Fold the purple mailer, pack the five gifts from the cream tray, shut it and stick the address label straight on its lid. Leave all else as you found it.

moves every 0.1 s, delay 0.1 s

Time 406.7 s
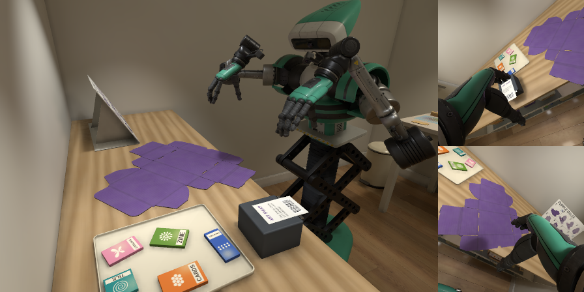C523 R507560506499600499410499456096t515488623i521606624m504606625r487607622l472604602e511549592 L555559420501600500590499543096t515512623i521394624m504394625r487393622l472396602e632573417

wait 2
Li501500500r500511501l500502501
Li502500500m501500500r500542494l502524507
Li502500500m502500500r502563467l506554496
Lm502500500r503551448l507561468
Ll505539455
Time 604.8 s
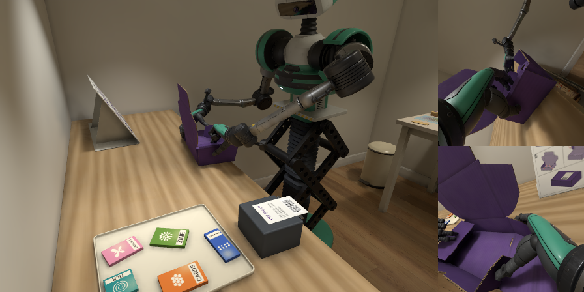C523 R473607539529553420406500466096t515478618i521616618m504610624r488610620l472607601e559588620 L496602485445576533508544411048t515486625i523418625m507427625r490459565l478461559e584525424

R495499499500498500500t501517505i500486506m500493501r500497501 L498500499500498500500
R495499499500498500500t502532506i500478507m500488502 L498500499500498500500
Rt503533504i500480505m500489501
Rt502522502i500485504m500488502r500499501l500499501
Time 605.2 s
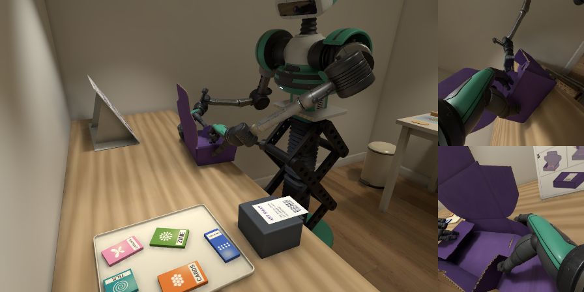C523 R471606539531553421407500463077t515507625i521598624m504599625r488607621l472605602e556588620 L495602484444577531510544411048t515486625i523418625m507427625r490459565l478461559e584526424

Rt500513501i500487504m500489500r500493501l500495503
Rt499483499i500502500m500499500r500490500l500492504
Rt499476499i500511499m500509500r500497500l500498501
Rt499472497i501519496m500516500r500507499l500505497
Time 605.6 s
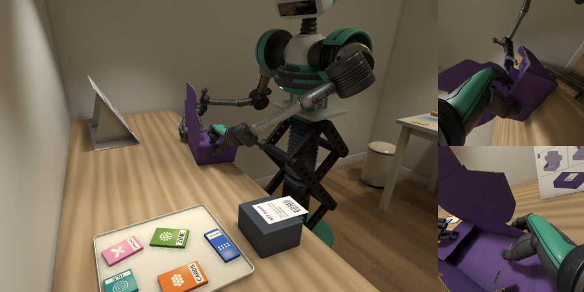C523 R471606539531553421407500463078t515503626i521596626m504595626r488599622l472599605e556588620 L495602484444576531510544411048t515486625i523418625m507427625r490459565l478461559e584526424

Rt500482496m500514498r500511499l500508495
hold
Ri500501499
hold
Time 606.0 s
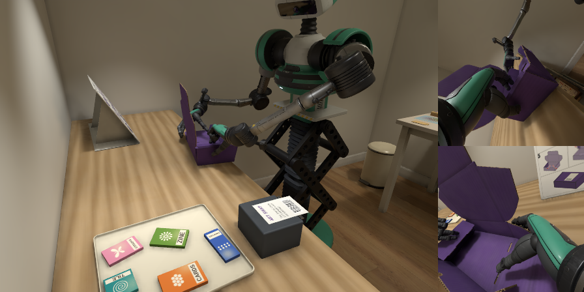C523 R471606539531553421407500463096t515486622i521609623m504609624r488609621l472606600e556588619 L495602484444576531510544411048t515486625i523418625m507427625r490459565l478461559e584526424

Rt499500500m500500501r500499500l500500501
R498500507t500495497i500506497m500505498r500505497l500504497
R495501517t500491494i500511493m500510493r500510493l500510493
R494502523500501500500t501485491i500514490m500513490r500514490l499511491
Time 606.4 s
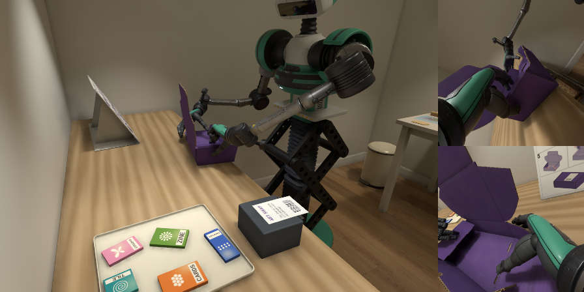C523 R471606541531553421407500463096t515483621i521611621m504612623r488612619l472609599e556587621 L495602484444576531510544411048t515486625i523418625m507427625r490459565l478461559e584526424

R495502523t500483487i500516488m500512490r500514489l498512489
R499501517t499488490i500512490m500512490
R503501509500499500500t500494494r500508493l499506494
R506501504t500498498r500504496l499504495
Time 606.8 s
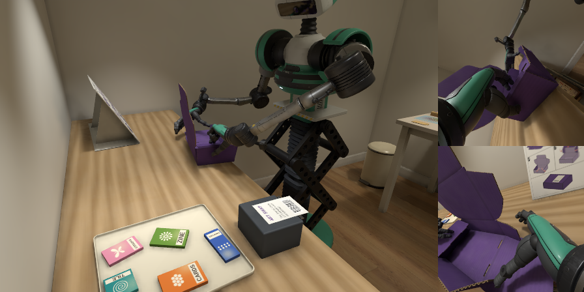C523 R469607549531553421407500464096t515465608i521628608m504627610r488627607l470622587e557586623 L495602485444576531510544411048t515486625i523418625m507427625r490459565l478461559e584526424

R508502501500499500500t500499499m500502499
R509501500500499500500
R509501499500499500500
R509502499500498500500
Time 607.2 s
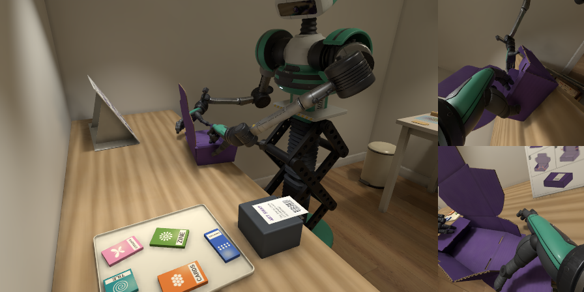C523 R473608549532553421407500462096t515464606i521630607m504631608r488630604l469625583e560586624 L495602484444576531510544411048t515485625i523418625m507427625r490459565l478461559e584526424

R509502498
R509501497500498500500
R509501497
R506501498500499500500
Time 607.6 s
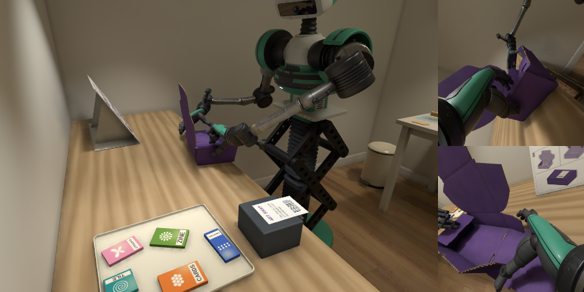C523 R477609549534553422408500460096t515464606i521630607m504631608r488630604l469625583e562586624 L495602484444576531510544411048t515485625i523418625m507427625r490459565l478461559e584526424

R503501499
hold
hold
R499499501t500501500i500500501m500499501r500500501l500499501
R495495509t500506506i500494506m500494506r500494506l502495506
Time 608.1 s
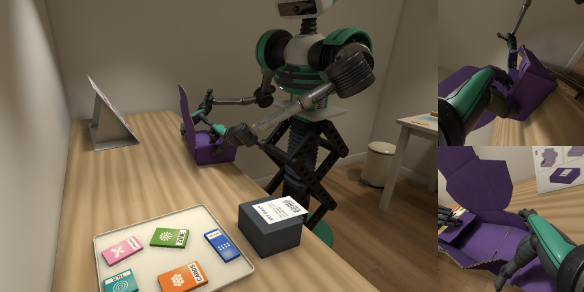C523 R478609548534553422409500460096t515464606i521630607m504631608r488630604l469625583e563586624 L495602484444576531510544411048t515485625i523418625m507427625r490459565l478461559e584526424

R491490518501500500500t500512510i500488510m500488510r500489510l502490511
R492485519504500501500i500487510m500488509r500487510l502489511
R496482515508500501500t500509506i500486509m500487509r500487509l501488510
R501477509512500502500t500506503i500487508m500488508r500487508l500489508
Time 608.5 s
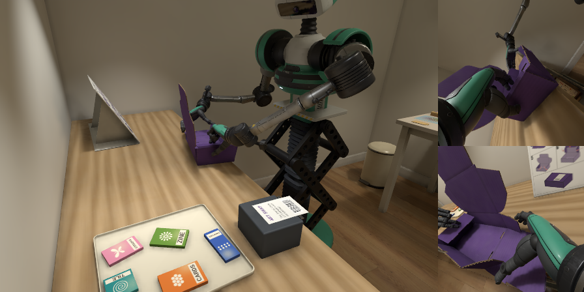C523 R475604555533557425408501460096t515474616i521618617m504619618r488619615l472614595e560583629 L495602485444576531510544411048t515485625i523418625m507427625r490459565l478461559e584526424

R505475503516500503500t500504502i500488506m500488506r500487506l500490506
R508475498518500504500t500504502i500488504m500487503r500487503l500491506
R511478493518500504500t500505503i500489502m500487501r500488501l501493504
R514483486518500503500t500508504i500492501m500489500r500488500
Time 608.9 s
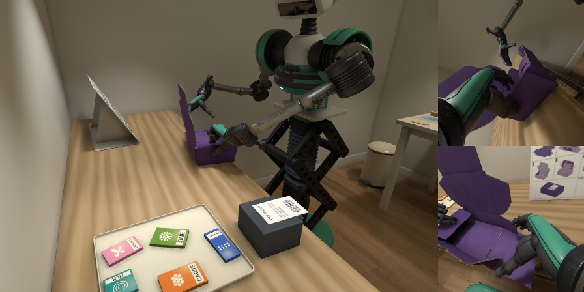C523 R478595556530574440408506461096t515481619i521602625m504603625r488602621l472601604e556577637 L495602484444576531510544411048t515485625i523418625m507427625r490459565l478461559e584526424

R516487479518500503500t500509504i500490500m500488500r500488500l500497502
R518491473518500504500t500512503i500487500m500487500r500488500l500498501
R520494470518500504500t500510502i500487500m500488500r500488500l500497501
R522496468518501504500t500509501i500487500m500488500r500488500l500493503e461502479
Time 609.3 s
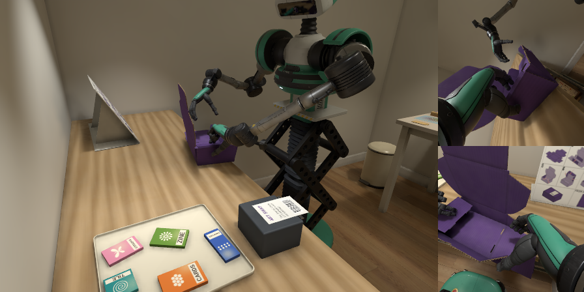C523 R486590546525591466407512465076t515495624i521586625m504585625r488585622l473595607e543573637 L495602484444576531510544411048t515485625i523418625m507427625r490459565l478461559e584526424

R524497467517501503500t500510500i500488500m500489500r500490500l500490502e462507467
R527499465516500503500t500512500i500495500m500495500r500495500l500487501
R530502463515500503500t500511500i500496500m500496500r500497500l500489500
R534505462514500503500t500512500l500497500
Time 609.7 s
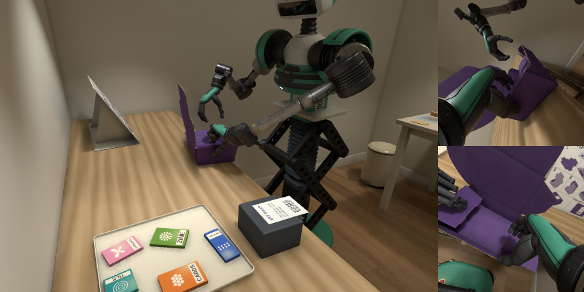C523 R495590534520597486406515469055t515506624i521576625m504576625r488576622l473581609e528577620 L495602484444576531510544411048t515485625i523418625m507427625r490459565l478461559e584526424

R535506463513500503500t500512500l500497500
R530510470510499502500t500504500i500498500m500499500
R521515479507499501500t501512498i499493499m500496499
R511519490504500500500t500503500i499500500m500500501
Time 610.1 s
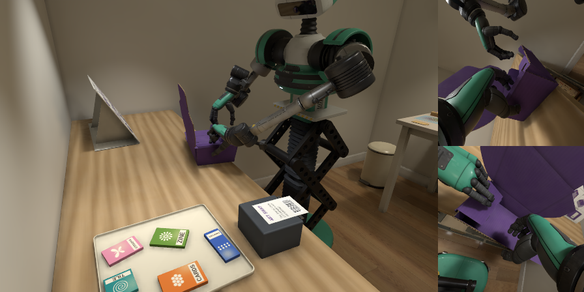C523 R508594520517599503405517472042t515517624i521573625m504574625r488575622l473577609e524582601 L495602484444576531510544411048t515485625i523418625m507427625r490459565l478461559e584526424

R504521498t500509499i500497500m500498500
R501520500t500498501i500504501m500502501
R499517500m500501500
R499510500i500503500
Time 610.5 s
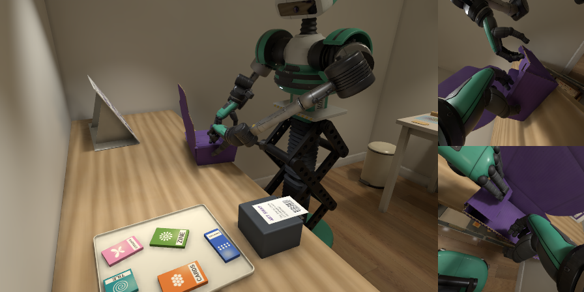C523 R510603518517598505405517473037t515522624i521573626m504573625r488575622l473577609e527583602 L495602484444576531510544411048t515485625i523418625m507427625r490459565l478461559e584526424

Rt500498500
hold
hold
R500500500t500503500i500498500m500497500r500497500l500498500
Rt500505500i500495500m500495500r500495500l500496500
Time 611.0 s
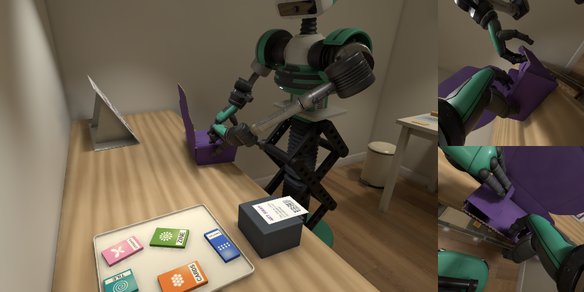C523 R510604518517598505405517473039t515520624i521574625m504573625r488574622l473577609e527583603 L495602484444576531510544411048t515485625i523418625m507427625r490459565l478461559e584526424

Rm500495500l500496500
Rt500504500i500495500m500495500r500495500l500495500
Rt500504500i500496500m500495500r500495500l500495500
Rt500504500i500496500m500495500r500495500l500495500
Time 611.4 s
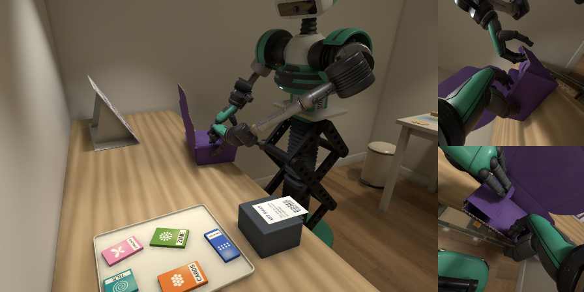C523 R510604518517598505405517473025t515526624i521567625m504566625r488567622l473570609e527583603 L495602484444576531510544411048t515485625i523418625m507427625r490459565l478461559e584526424

Rt500504500i500495500m500495500r500495500l500495500
Rt500504500i500495500m500495500r500495500l500495500
Rt500504500i500495500m500495500r500495500l500495500
Rt499504500i500495500m500495500r500495500l500495500
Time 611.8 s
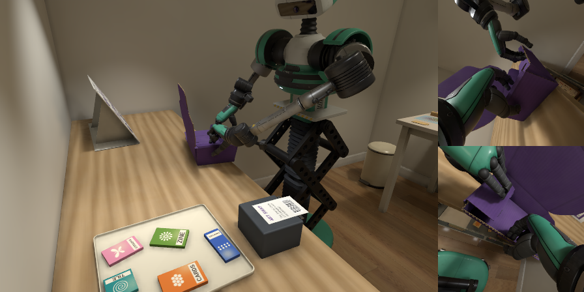C523 R510604518517598505405517473016t516530624i521562625m504560626r488562622l472564609e527583603 L495602484444576531510544411048t515485625i523418625m507427625r490459565l478461559e584526424

Rt499504500i500495500m500495500r500495500l500495500
Rt500505500i500495500m500499500r500495500l500495500
Rt500505500i500495500r500495500l500495500
Rt500505500i500499500r500495500l500495500
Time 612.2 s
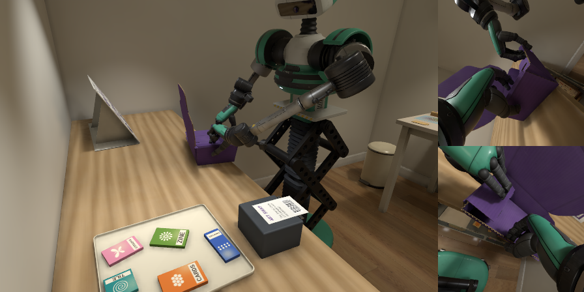C523 R510604518517598505405517473007t515536625i521557626m504558626r488555622l472558609e527583603 L495602485444576531510544411048t515485625i523418625m507427625r490459565l478461559e584526424

Rt500505500r500495500l500495500
Rt500505500
Rt501506498i500495499m500497499r500498499
Rt502517492i500489496m500494497r500496498
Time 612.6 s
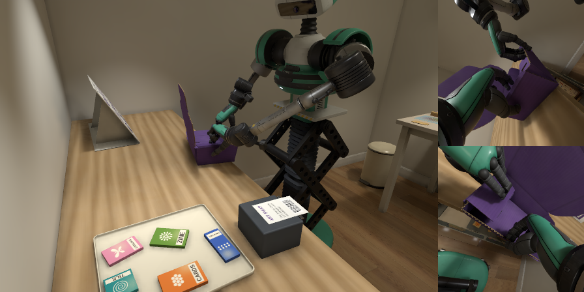C523 R510604518517598505405517473004t515539625i521557626m504558626r488553623l472553609e527583603 L495602485444576531510544411048t515485625i523418625m507427625r490459565l478461559e584526424

Rt503527486i499483493m500492496r501495497
Rt503529486i499483493m500493497
Rt503527487
Ri498484493m501495498
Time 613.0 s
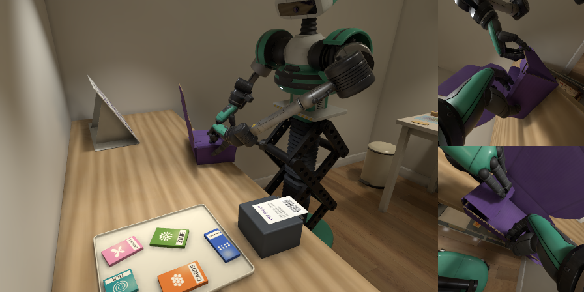C523 R510604518516599505405517473000t516541624i523554626m504554624r488552621l472553609e527583603 L495602484444576531510544411047t515485625i523418625m507427625r490459565l478461559e584526424

Rr500497499
hold
hold
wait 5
R499500500
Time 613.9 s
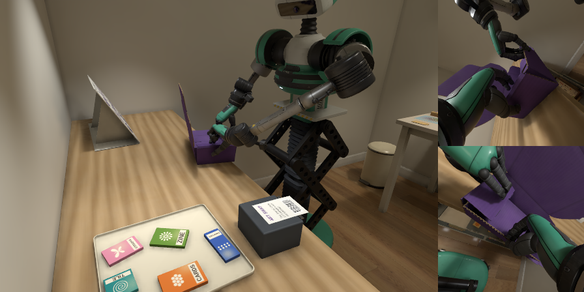C523 R510604518516599505405517473000t516541624i521555625m505554624r488552621l472553609e527583603 L495602484444576531510544411047t515485625i523418625m507427625r490459565l478461559e584526424

R494500499500498500500 L498500498500498500500
R490500498499496501500 L496500496500496500500
R487500497499496502500t502526487i499483492m500496498r501496498 L496500496500495500500
R487500497500496502500 L496500496500495500500t500502500i500502501m499493500r500500501l500500501
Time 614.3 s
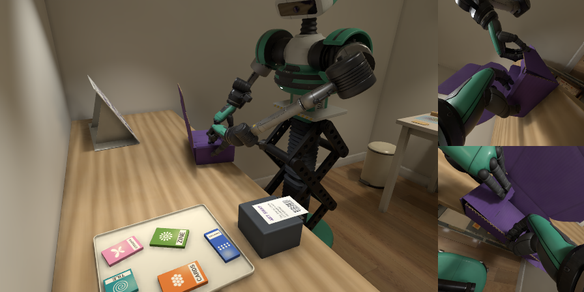C523 R506604517515599505406515468000t516541623i523554625m505554624r488552621l472553609e526582604 L494602483442576529515544412047t515484625i523418625m507427625r490459565l478461559e585526423

R487500496499495501500 L495500495500495500500t500505500i500499501m499488500
R487500496499495501500t500526487r500498499 L495500496500495500500t500505500m499488500
R488500496499495502500 L495500496500495500500m500496500
R488500496499495502500 L495500496500495500500
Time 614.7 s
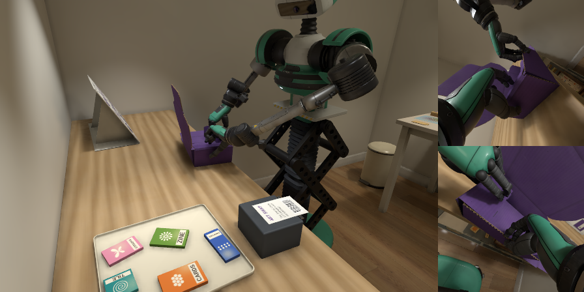C523 R500604516512599505409513462000t518541624i527553625m505553624r488551621l472553609e524580604 L491602481440577524521544413058t515489625i523417626m506415625r490459566l478461560e587527423

R487500496499494502500t498527487i492483492 L495500495500495500500
R488500496499494502500e493494504 L494500495500495500500
R492500498i492482491 Li501500499
R497500499499499500500
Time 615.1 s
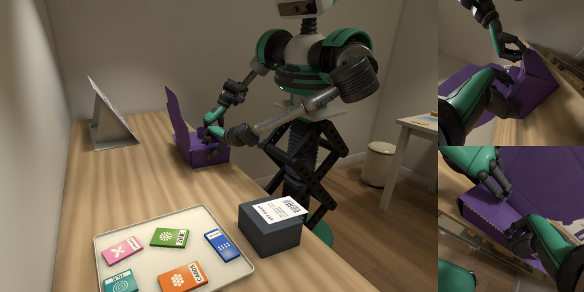C523 R496604514509599505411511455000t518541624i526553625m505553624r488552621l472553609e521578605 L489602479439577521527544415058t515490625i523417626m506417625r490459566l478461560e587529423

R500500500
Lt500499500
Rt502530484i498480490m500494497r501495498 L500500500499500500500t500497500m500503500
R501501501t503534480i498477488m500493496r501494498 L500501502497503501500t500492500m500508500
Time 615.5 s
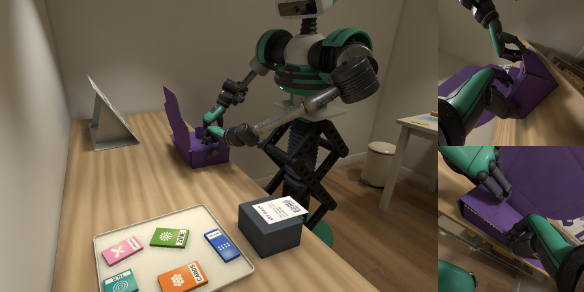C523 R496604514509599505411510455000t515542623i521554625m504554624r488552621l472553609e521578605 L489602479439577520527544414057t515489625i524416625m506417625r490459566l478461560e587529423

R501503501t504535479 L501502503495506501500t500489500i500501501m500512500
R501503501t504536479i498475487m501492496l500499500 L501503504494506501500t501500500i500502501m500505500
R502504501r501494497 L500503504493504502500t501496499i499507500m500499499r500500499l501500499
L500504503491501502500t501493499i499509499m500500499
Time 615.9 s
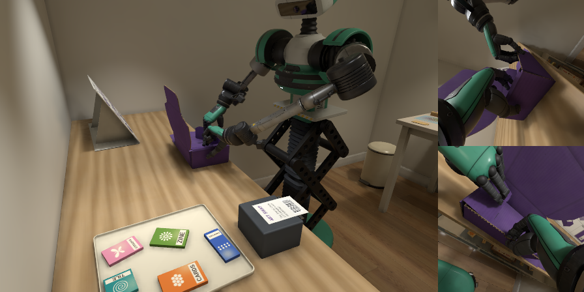C523 R496604514509600504411510455000t515542623i520554625m505553623r488552621l472552609e522579606 L490603480438577517519535408049t514486624i523418625m506424625r490459565l479461559e585526423

L499505502490498502500t501492499i500507499r500500498l500500498
L498506502489495503500t502493500m500502500
L498507502488494503500t502493499i500504500m500503499
L498506501489493503500t502493499i500505500
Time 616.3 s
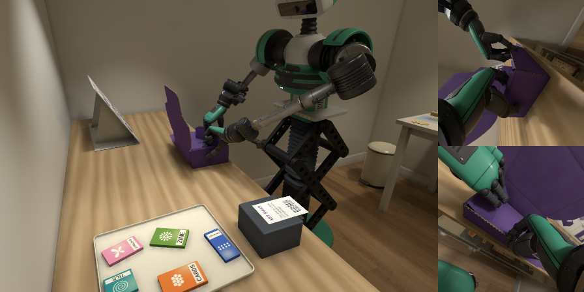C523 R496604515509600504411510455000t515542623i520554625m505553623r488552621l472552609e522579606 L489606480435576502524522405041t515481624i523423625m506426625r490459564l478461558e586527423

L497505500490493502500t501493499i500505500m500503500r500500499l501500499
L497505500490493502500t501492499i500505500m500503500
L496505500490493502500t501491499i500505500m500504500r500500499
L496505500491492502500t501490499i500505500m500504500r499500499l500500499
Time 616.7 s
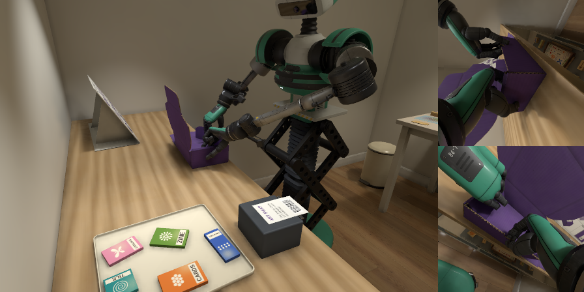C523 R496604515508600504411510455000t515542623i520554625m505553623r488552621l472552609e522579606 L489607479434573483534509406033t515476623i524427625m506430624r490459563l479461557e587531423

L496505500492493501500t501490498i500506499m500505499
L498504501495496501500t501488498i499507499m500505499r500499499
Lt502488498i499507499m500505499r500499499l500499499
Rm500493497r501495498 L499501501500500500500t502487497i499506499m500504499r500499498
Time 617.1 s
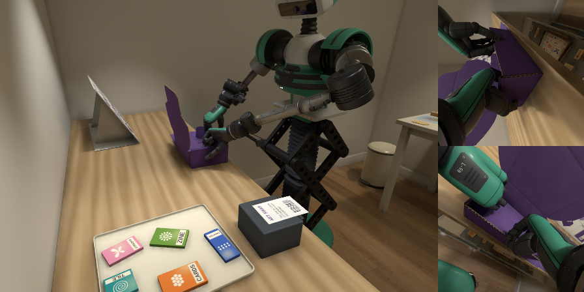C523 R496604515509600504411510455000t515542623i520554625m505553623r488552621l472552609e522579606 L488609479435570473540501408023t514472623i523432625m506436623r490459562l479460556e586534424

Lt503485496i500507498m500504499l500499498
Lt503484496i500507499m500505499r500499498
Lt503488498i500504500m500503500r500499497l500499498
Lt503494499i500501500m500500501l501499498
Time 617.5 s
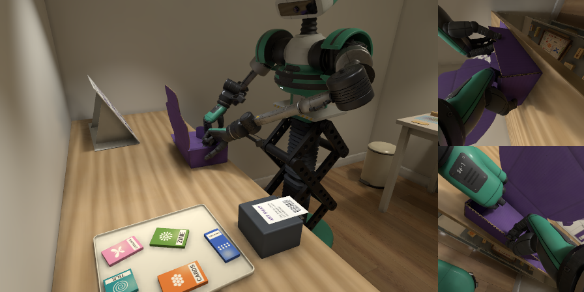C523 R496604515509600504411510455000t515542623i520554625m505553624r488551621l472552609e522579606 L488609478435570472540501408017t513470623i523436624m506440623r490458559l478459554e586534424

Lt503497500i500498500m500498501r500499497l500499498
Lt503499500i500498500m500497501
Lt502500500i500498500r499500500
Lt502500500m500497501r500501502l501501501
